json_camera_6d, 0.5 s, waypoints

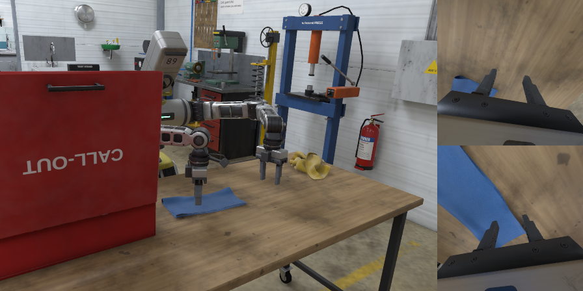R -70 176 1196, -5 96 28, 10 29 -95, 51. L 193 126 1333, -3 97 26, 72 20 -67, 57. Base. Camera 573, 5 -96 -28
{"right": {"position": [-0.070, 0.176, 1.196], "rotation": [0.994, 0.022, 0.112, 0.101, 0.285, -0.953], "gripper": 0.051}, "left": {"position": [0.193, 0.126, 1.333], "rotation": [0.698, -0.169, 0.696, 0.716, 0.199, -0.670], "gripper": 0.057}, "base": [0.000, 0.000, 0.000]}

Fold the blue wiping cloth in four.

{"right": {"position": [-0.027, 0.161, 1.244], "rotation": [0.931, 0.145, -0.336, -0.363, 0.248, -0.898], "gripper": 0.055}, "left": {"position": [0.288, 0.083, 1.419], "rotation": [0.390, -0.220, 0.894, 0.921, 0.085, -0.381], "gripper": 0.060}, "base": [0.000, 0.000, 0.001]}
